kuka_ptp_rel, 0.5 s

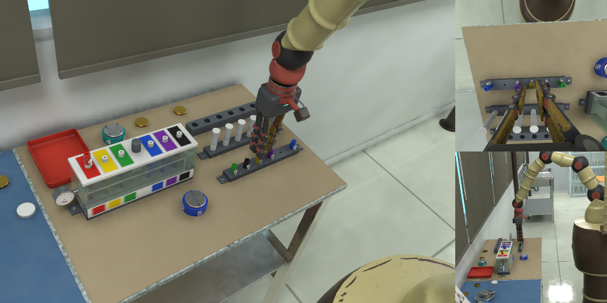R joints 8 30 34 86 0 30 -17, 605 -77 71, 0 0 -100, -16 99 0, 24. Torso joints 262. Camera 0 447 782, 59 -41 -69, -43 -89 16

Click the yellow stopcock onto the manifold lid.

PTP_REL {A1 0.15, A2 2.22, A3 0.46, A4 -1.37, A5 0.97, A6 -1.11, A7 -0.98}
GRIP(6.7)
